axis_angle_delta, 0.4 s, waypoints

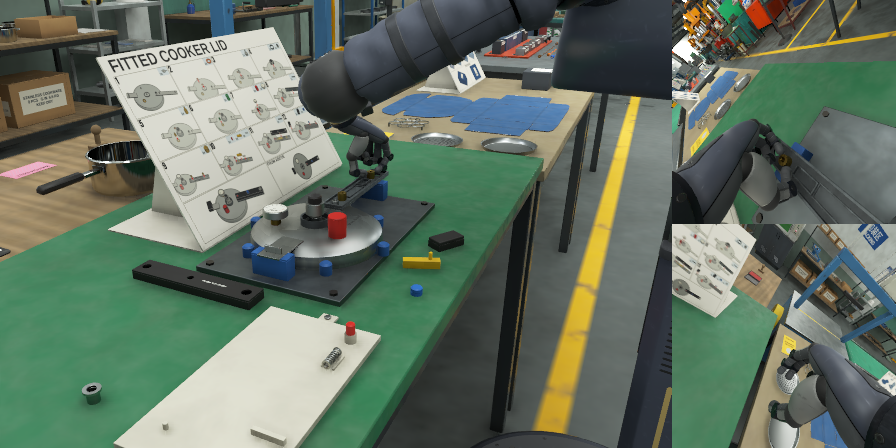R 419 -436 312, 0 0 -100, 100 0 0, 40, tips 15 19 124, 24 75 125, 6 74 125, -10 40 66, -21 39 60. L 488 4 54, 0 2 -100, 30 95 1, 10, tips 17 -29 107, 18 -65 108, 7 -44 74, -10 -40 66, -21 -39 59. Camera -139 1005 457, 53 -75 -39, -82 -58 -1

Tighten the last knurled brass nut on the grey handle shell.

right position: 0.0 0.0 0.0; rotation: 0.47 0.49 0.73 0.5; gripper: 4.1; thumb: 0.0 0.0 0.0; ring: 0.0 0.0 -0.1; little: 0.0 0.0 0.0
left position: -0.1 0.0 0.1; rotation: -0.01 -0.01 1.00 40.0; gripper: 1.0; thumb: 0.1 0.1 0.1; index: 0.1 0.1 0.0; middle: 0.0 0.0 0.0; ring: 0.0 0.0 0.0; little: 0.0 0.0 0.0
